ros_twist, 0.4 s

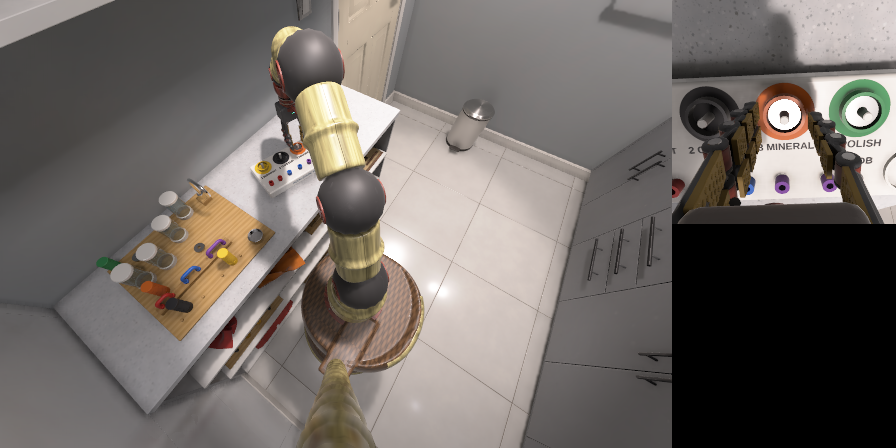R 564 -397 86, 0 0 -100, -32 -95 0, 48. Base. Camera 13 133 799, 25 -37 -89, -83 -55 0

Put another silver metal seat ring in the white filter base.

twist: {linear: {x: 0.006, y: 0.169, z: 0.076}, angular: {x: 0.00, y: 0.00, z: 0.00}}
gripper: {position: 0.052}
cmd_vel: {linear: {x: 0.000, y: 0.000}, angular: {z: 0.000}}
